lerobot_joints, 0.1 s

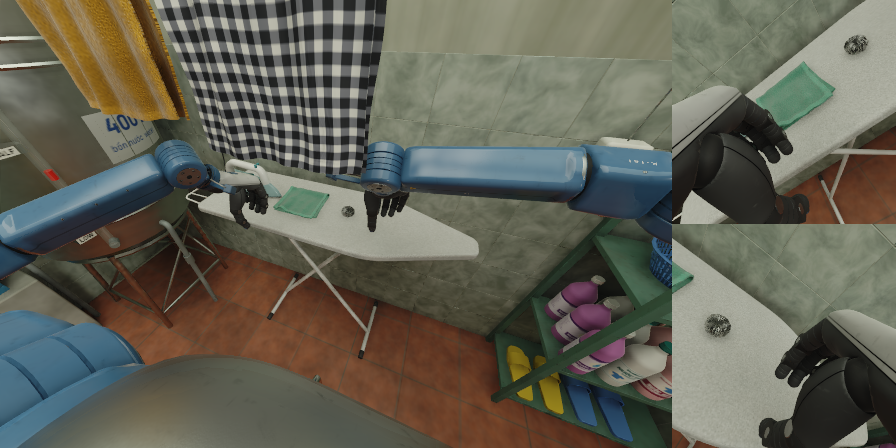R joints 99 14 -97 107 -124 86 -83, 690 124 1011, 6 0 -100, 100 -1 6, 55, tips 21 27 177, 30 104 178, 6 104 178, -18 104 173, -39 113 155. L joints -29 78 36 129 64 -67 33, 576 504 989, 5 0 -100, -100 1 -5, 55, tips 22 -27 177, 30 -104 178, 6 -104 178, -18 -104 173, -39 -113 155. Torso joints 337. Camera 135 36 1459, 70 28 -65, 37 -93 0
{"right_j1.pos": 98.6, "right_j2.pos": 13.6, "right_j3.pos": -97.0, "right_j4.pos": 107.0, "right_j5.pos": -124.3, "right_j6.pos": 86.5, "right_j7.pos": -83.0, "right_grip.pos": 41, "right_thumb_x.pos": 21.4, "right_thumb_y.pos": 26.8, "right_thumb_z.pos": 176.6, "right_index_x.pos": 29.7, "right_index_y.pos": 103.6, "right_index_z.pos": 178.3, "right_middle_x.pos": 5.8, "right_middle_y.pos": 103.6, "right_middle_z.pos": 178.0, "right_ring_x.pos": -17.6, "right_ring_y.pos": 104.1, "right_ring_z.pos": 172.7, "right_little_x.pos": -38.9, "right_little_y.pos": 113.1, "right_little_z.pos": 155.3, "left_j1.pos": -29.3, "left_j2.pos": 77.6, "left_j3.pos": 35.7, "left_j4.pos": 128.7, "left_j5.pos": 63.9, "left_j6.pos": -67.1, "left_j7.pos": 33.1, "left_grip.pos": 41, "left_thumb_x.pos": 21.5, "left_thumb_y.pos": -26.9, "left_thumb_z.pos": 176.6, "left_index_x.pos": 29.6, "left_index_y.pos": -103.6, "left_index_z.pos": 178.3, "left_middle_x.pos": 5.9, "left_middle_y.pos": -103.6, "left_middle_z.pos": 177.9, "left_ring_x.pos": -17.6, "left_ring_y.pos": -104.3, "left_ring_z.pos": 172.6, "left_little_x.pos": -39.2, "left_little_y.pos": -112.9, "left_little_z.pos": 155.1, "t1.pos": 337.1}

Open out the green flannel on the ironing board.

{"right_j1.pos": 98.1, "right_j2.pos": 12.4, "right_j3.pos": -97.2, "right_j4.pos": 107.2, "right_j5.pos": -125.0, "right_j6.pos": 86.9, "right_j7.pos": -81.5, "right_grip.pos": 28, "right_thumb_x.pos": 21.4, "right_thumb_y.pos": 35.8, "right_thumb_z.pos": 176.6, "right_index_x.pos": 29.7, "right_index_y.pos": 92.6, "right_index_z.pos": 178.3, "right_middle_x.pos": 5.8, "right_middle_y.pos": 92.6, "right_middle_z.pos": 178.0, "right_ring_x.pos": -17.6, "right_ring_y.pos": 93.1, "right_ring_z.pos": 172.7, "right_little_x.pos": -38.9, "right_little_y.pos": 102.1, "right_little_z.pos": 155.3, "left_j1.pos": -28.0, "left_j2.pos": 85.6, "left_j3.pos": 28.8, "left_j4.pos": 126.7, "left_j5.pos": 62.1, "left_j6.pos": -59.7, "left_j7.pos": 40.3, "left_grip.pos": 28, "left_thumb_x.pos": 21.5, "left_thumb_y.pos": -35.9, "left_thumb_z.pos": 176.6, "left_index_x.pos": 29.7, "left_index_y.pos": -92.6, "left_index_z.pos": 178.3, "left_middle_x.pos": 5.9, "left_middle_y.pos": -92.6, "left_middle_z.pos": 177.9, "left_ring_x.pos": -17.6, "left_ring_y.pos": -93.3, "left_ring_z.pos": 172.6, "left_little_x.pos": -39.2, "left_little_y.pos": -101.9, "left_little_z.pos": 155.1, "t1.pos": 337.1}
